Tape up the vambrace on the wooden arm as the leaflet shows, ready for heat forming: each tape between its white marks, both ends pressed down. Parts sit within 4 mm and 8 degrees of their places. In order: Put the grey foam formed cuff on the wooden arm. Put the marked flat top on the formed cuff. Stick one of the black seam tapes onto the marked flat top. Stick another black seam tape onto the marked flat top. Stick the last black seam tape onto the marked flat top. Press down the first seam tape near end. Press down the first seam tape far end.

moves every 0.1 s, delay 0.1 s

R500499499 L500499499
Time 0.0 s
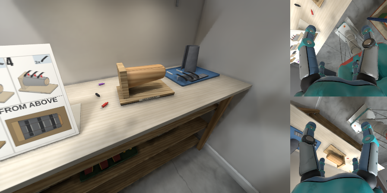C534 R584469315500600500405500469126t500427623i572500623m500572623r428500623e634439268 L488472297500600501595500531126t500573623i573500623m500427623r427500623e422427267 E482534

E493491
E477471
E463452
E460449
hold
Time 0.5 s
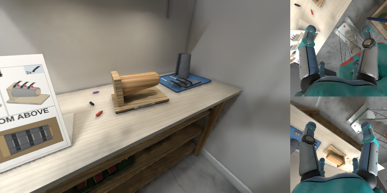C529 R578471320500600500407500462126t500427623i572500623m500572623r428500623e631441277 L483474295500600501593500538126t500573623i573500623m500427623r427500623e420429261 E478529

hold
hold
hold
hold
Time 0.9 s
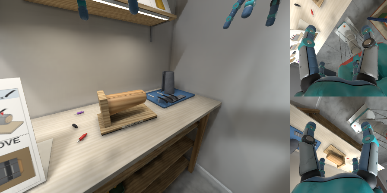C522 R569474326500600500411500454126t500427623i572500623m500572623r428500623e626443288 L477477292500600501589500546126t500573623i573500623m500427623r427500623e417432252 E472522

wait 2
R496503498500494500500
R491509496499486501500
R484516494498478501500
R480521493498472501500
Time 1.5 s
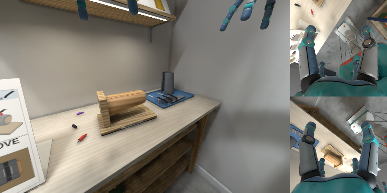C521 R567476326499600500416499445126t500427623i572500623m500572623r428500623e626444289 L477477292500600501589500547126t500573623i573500623m500427623r427500623e417432252 E472522

R477524492498468502500
R476526491498466502500
R476526491498466502500
R476525491498466503500
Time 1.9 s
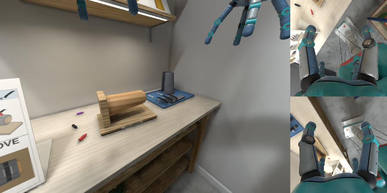C522 R557487323499600496449496414126t500427623i572500623m500572623r428500623e623446295 L477477292500600501589500547126t500573623i573500623m500427623r427500623e417432252 E472522

R475526491498466503500
R475526491498466503500
R476525492498466504500
R476525492498466504500e483512520
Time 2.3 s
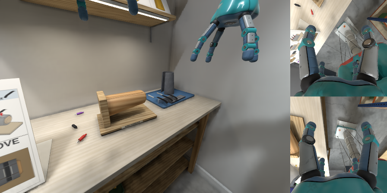C522 R546498319498600492497492400126t500427623i572500623m500572623r428500623e617451304 L477477292500600501589500547126t500573623i573500623m500427623r427500623e417432252 E472522

R476526491498466504500
R475526491498465505500
R476526491498466505500
R476525492499466505500
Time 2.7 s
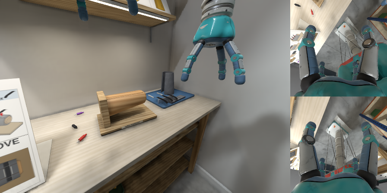C521 R536510316497599488547490412126t500427623i572500623m500572623r428500623e609458313 L477477292500600501589500547126t500573623i573500623m500427623r427500623e417432252 E472522

R477524492499468506500
R479521492498471506500
R485516494499478504500
R490510496500485502500
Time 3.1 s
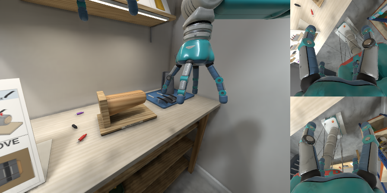C522 R526521313497599484583493444126t500427623i572500623m500572623r428500623e600467320 L477477292500600501589500547126t500573623i573500623m500427623r427500623e417432252 E472522

R495505497500493501500
hold
hold
hold
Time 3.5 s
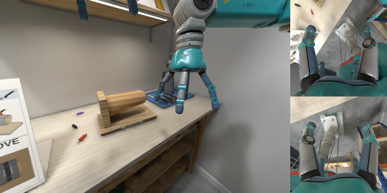C522 R523524312497598483590495456126t500427623i572500623m500572623r428500623e597470322 L477477292500600501589500547126t500573623i573500623m500427623r427500623e417432252 E472522

hold
hold
R501497499
hold
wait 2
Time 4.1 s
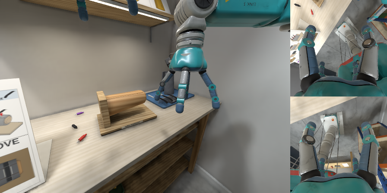C522 R523524312497599483590495456126t500427623i572500623m500572623r428500623e597469322 L477477292500600501589500547126t500573623i573500623m500427623r427500623e417432252 E472522

B500500501
B500500504
B500500509
B500500515
B500500520
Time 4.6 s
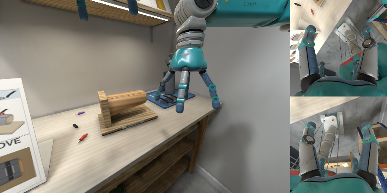C522 R523524312497598483590495456126t500427623i572500623m500572623r428500623e597469321 L477477292500600500589500547126t500573623i573500623m500427623r427500623e417432252 E472522

R500498498500499500500 B500501524
B500502529
B500503532
B500504536
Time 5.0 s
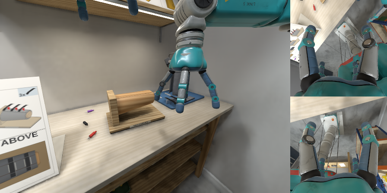C521 R523524312497598483590495457126t500427623i572500623m500572623r428500623e598470321 L477477292500600501589500547126t500573623i573500623m500427623r427500623e417432253 E472522

B500505540
L499499500 B500506544
R499499500 B500508548
B500509551
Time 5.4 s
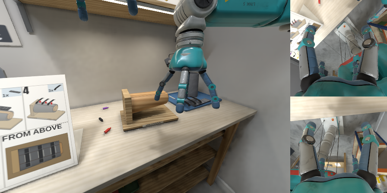C521 R523524312497598483590495457126t500427623i572500623m500572623r428500623e598470320 L477477293500600501589500547126t500573623i573500623m500427623r427500623e417432254 E472522

B500511554
B500512558
B500514561
B500516565
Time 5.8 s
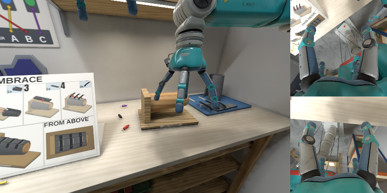C521 R523524312497598483590495457126t500427623i572500623m500572623r428500623e598470320 L477477293500600501589500547126t500573623i573500623m500427623r427500623e418432254 E472522

L499499499 B501518569
B502520574
R499499499 B503522574
B503525574
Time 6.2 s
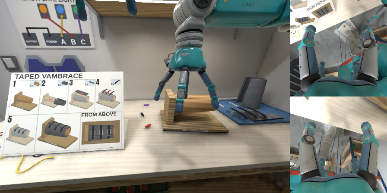C521 R523524312497598483590495457126t500427623i572500623m500572623r428500623e599470319 L476477292500600501589500547126t500573623i573500623m500427623r427500623e418432254 E472522

B504527575
B505529574
B505532572
B504534570
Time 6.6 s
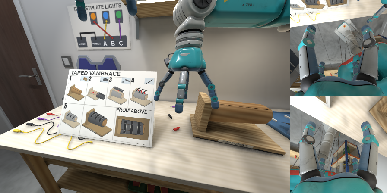C521 R522524312497598483590495457126t500427623i572500623m500572623r428500623e599470319 L476477292500600501589500547126t500573623i573500623m500427623r427500623e418432254 E472522

L501498499 B504537570
B503540568
R499499500 B503542569
B503545569
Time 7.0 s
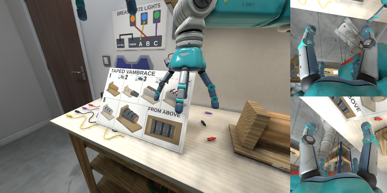C521 R522524312497598483590495457126t500427623i572500623m500572623r428500623e599470319 L476477292500600501589500547126t500573623i573500623m500427623r427500623e418432254 E472522

B503547570
B502550567
B502553565
L500499499 B501556565
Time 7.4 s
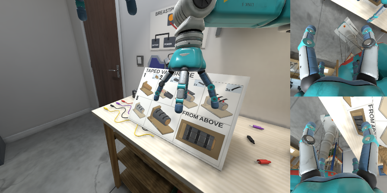C521 R522524312497598483590495457126t500427623i572500623m500572623r428500623e599470318 L476477292500600501589500547126t500573623i573500623m500427623r427500623e418432254 E472522

B501558565
B501561564
B501564563
R499499499 B500567561
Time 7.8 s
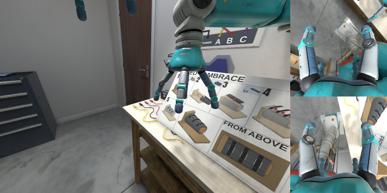C521 R522524312497598483590495457126t500427623i572500623m500572623r428500623e599470319 L476477292500600501589500547126t500573623i573500623m500427623r427500623e418432254 E472522

B500569561
B500572557
B499575556
B500577554
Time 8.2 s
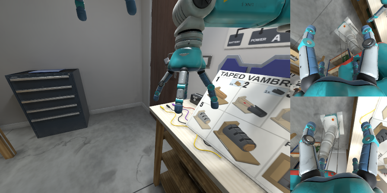C522 R522524311497598483590495457126t500427623i572500623m500572623r428500623e599470319 L476477292500600501589500547126t500573623i573500623m500427623r427500623e418432254 E472522

B501580549
B503583545
B504584558
B508586563
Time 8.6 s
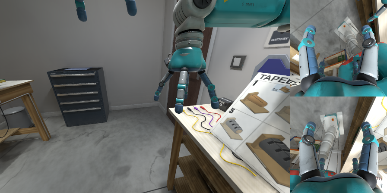C521 R522524311497598483590495457126t500427623i572500623m500572623r428500623e599470318 L476477292499600501589500546126t500573623i573500623m500427623r427500623e417432255 E472522

B510587545
B509586540
B509588531
B508590524
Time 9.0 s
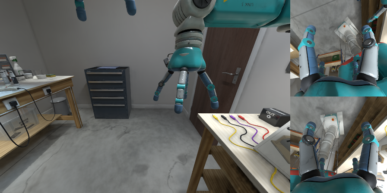C522 R522524311497598483590495457126t500427623i572500623m500572623r428500623e598470320 L476477292500600501589500547126t500573623i573500623m500427623r427500623e417432253 E472522

B506591522
B506592519
B506594515
B505595510
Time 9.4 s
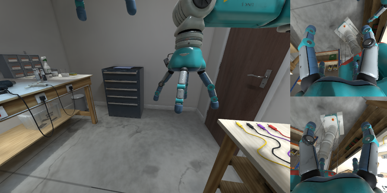C521 R522524311497598483590495457126t500427623i572500623m500572623r428500623e597470320 L476477292500600501589500547126t500573623i573500623m500427623r427500623e417432253 E472522

B504596505
R501498498 B504597501
B504598496
B503599492
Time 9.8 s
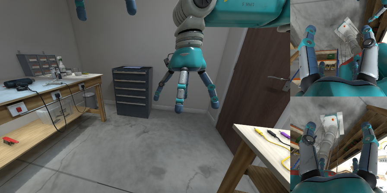C522 R522524311497598483590495457126t500427623i572500623m500572623r428500623e597470321 L476477292500600501589500547126t500573623i573500623m500427623r427500623e417432252 E472522

B502599488
hold
hold
hold
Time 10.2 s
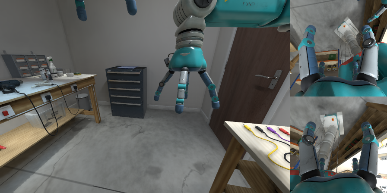C521 R522524311497598483590495457126t500427623i572500623m500572623r428500623e595470322 L476477292499600501589500546126t500573623i573500623m500427623r427500623e416432252 E472522

hold
hold
hold
hold
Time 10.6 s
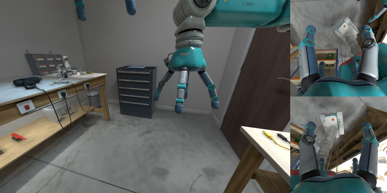C522 R522524311498598483590494457126t500427623i572500623m500572623r428500623e597470321 L476477292500600500588500547126t500573623i573500623m500427623r427500623e417432251 E472522

L504497495
hold
hold
L497500502 B500500500
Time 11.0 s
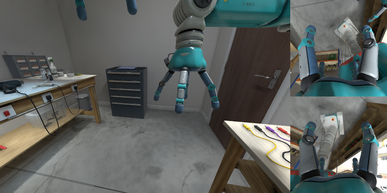C521 R522524311497599483590495457126t500427623i572500623m500572623r428500623e596470322 L477477292499600501589500546126t500573623i573500623m500427623r427500623e416432253 E472522

B499500481
B495500473
R506498497 L507497495 B492500471
B488498474
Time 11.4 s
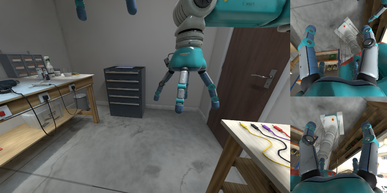C522 R522524311497598483590495457126t500427623i572500623m500572623r428500623e595470323 L477477292500600501589500546126t500573623i573500623m500427623r427500623e416432251 E472522

B484497466
B480497456
L503499498 B476496446
R502498497 B473494436
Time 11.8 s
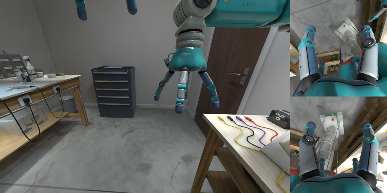C522 R523524311497598483590495457126t500427623i572500623m500572623r428500623e594470324 L477477292500600500589500547126t500573623i573500623m500427623r427500623e416432251 E472522

B470494425
R501499500 L500499500 B468494409
R502499500500501500500 L502499500500501500500 B466493397
B465492393
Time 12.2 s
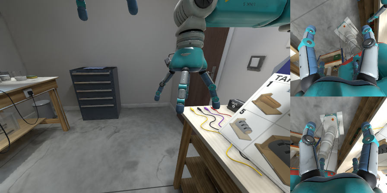C522 R523524311497598483590495456126t500427623i572500623m500572623r428500623e593470326 L477477292500600501589500546126t500573623i573500623m500427623r427500623e415432251 E472522

B463490391
B461489388
B460487388
B459485391
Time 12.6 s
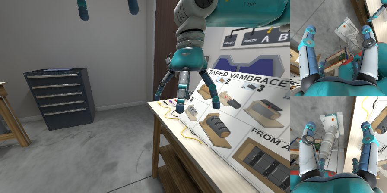C522 R523524311497598483590495456126t500427623i572500623m500572623r428500623e593470326 L477477292500600501589500546126t500573623i573500623m500427623r427500623e415432251 E472522

R500498499 B460482393
B462480396
L500499501 B464478399
B467476404
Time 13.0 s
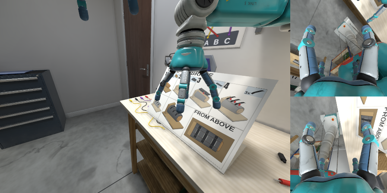C522 R523524311497598483590495456126t500427623i572500623m500572623r428500623e593469326 L477477292500600501589500546126t500573623i573500623m500427623r427500623e415432251 E472522

B471474411
B475473417
B480471423
R500500501 B484470431
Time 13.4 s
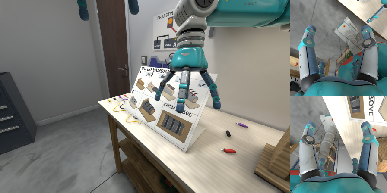C521 R523524311497598483590495456126t500427623i572500623m500572623r428500623e594469324 L477477292500600501589500546126t500573623i573500623m500427623r427500623e416432252 E472522

B489469441
R499499500 B495468451
L498500500 B500467459
L500500501
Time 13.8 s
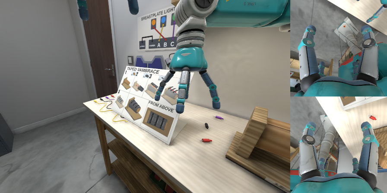C521 R523524311497599483590495456126t500427623i572500623m500572623r428500623e595470324 L477477292500600501589500546126t500573623i573500623m500427623r427500623e417432251 E472522

R499499501500499500500 L499499501500499500500
hold
R499498498
hold
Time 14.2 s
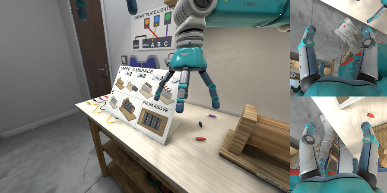C522 R523524311498598483590495457126t500427623i572500623m500572623r428500623e597470321 L477477292500600501588500547126t500573623i573500623m500427623r427500623e417432252 E472522

hold
hold
hold
hold
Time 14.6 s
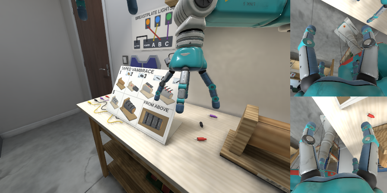C521 R523524311497599483590495457126t500427623i572500623m500572623r428500623e596470322 L477477292500600501589500547126t500573623i573500623m500427623r427500623e417432252 E472522

B500500500
B495500496
B484500486
B470500474
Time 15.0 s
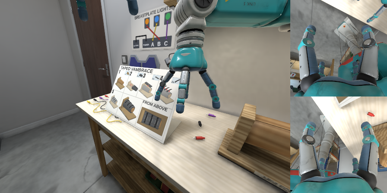C522 R523524311497598483590495457126t500427623i572500623m500572623r428500623e597469321 L477477292500600500589500546126t500573623i573500623m500427623r427500623e417432253 E472522

B460503450
R505498496 L505497495 B458502449
R502499499 B464501455
B478500464
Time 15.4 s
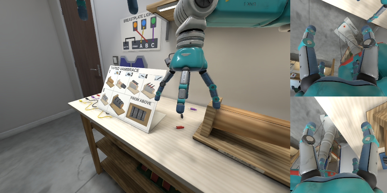C521 R523524311497599483590495457126t500427623i572500623m500572623r428500623e594470325 L477477292500600501589500546126t500573623i573500623m500427623r427500623e415432254 E472522

B492500473
B498501473
B499501461
B500500449
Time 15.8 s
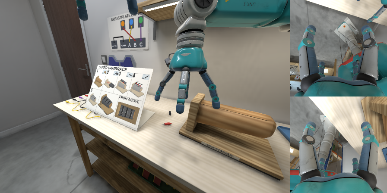C522 R523524311498598483590495457126t500427623i572500623m500572623r428500623e596469322 L477477292500600500588500547126t500573623i573500623m500427623r427500623e417432250 E472522

B500498442
B500496440
L499500502 B500495441
B501493452
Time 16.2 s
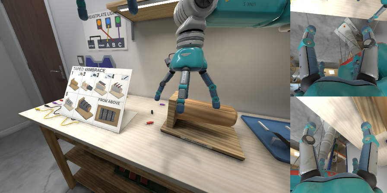C522 R523524311497598483590495457126t500427623i572500623m500572623r428500623e594470324 L477477292500600501589500547126t500573623i573500623m500427623r427500623e416432250 E472522

B501491471
hold
R498499500 L498499500
hold
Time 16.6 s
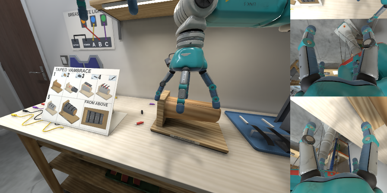C522 R523524311497598483590495457126t500427623i572500623m500572623r428500623e597469321 L477477292500600501589500547126t500573623i573500623m500427623r427500623e417432252 E472522

hold
hold
hold
hold
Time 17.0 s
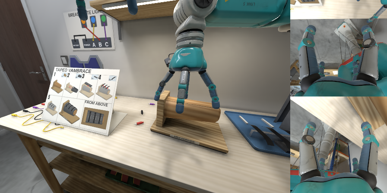C522 R523524311497598483590495457126t500427623i572500623m500572623r428500623e596470322 L477477292500600501589500547126t500573623i573500623m500427623r427500623e417432252 E472522

hold
B500500500 E499499
E487501
E461506
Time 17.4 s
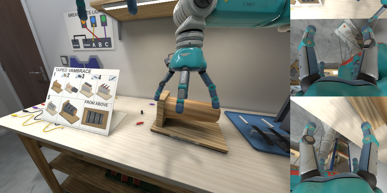C521 R522524311497598483590495457126t500427623i572500623m500572623r428500623e596470322 L477477292500600501588500547126t500573623i573500623m500427623r427500623e417432252 E472522

E430511
E405515
E398516
E412514
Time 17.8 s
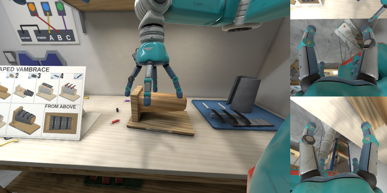C524 R497523315503598483599495485126t500427623i572500623m500572623r428500623e564469347 L458476284500600501571500570126t500573623i573500623m500427623r427500623e413431228 E455525

E443509
hold
hold
hold
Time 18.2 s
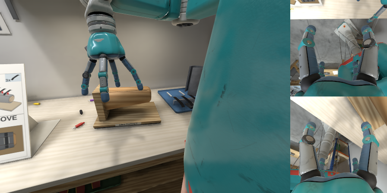C526 R475522313507598484599495510126t500427623i572500623m500572623r428500623e533468360 L446475273499600500552500586126t500573623i573500623m500427623r427500623e415430207 E441527

hold
hold
hold
R509498508500498500500
